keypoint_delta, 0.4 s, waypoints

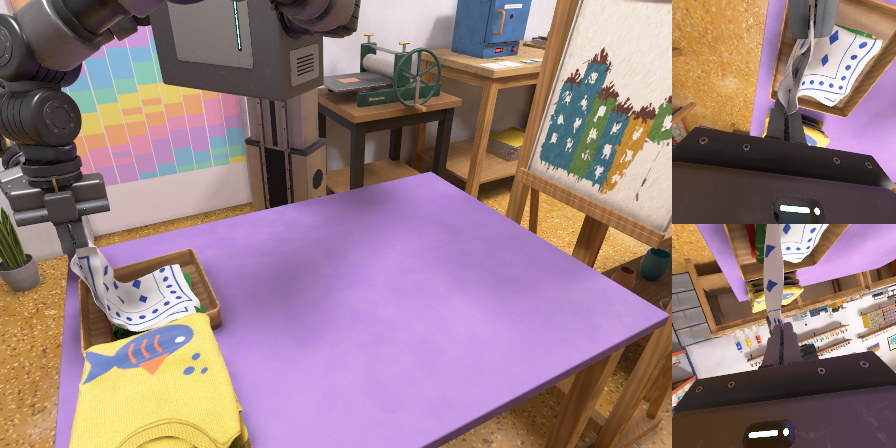R -433 345 590, 69 42 -59, 68 -9 72, 2. L -383 371 508, 1 99 -13, 87 6 49, 3. Base. Camera 1335, 0 52 85, 100 0 0

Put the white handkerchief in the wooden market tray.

R494530499500494498494495491 L488525492506500505514503509 B500500500
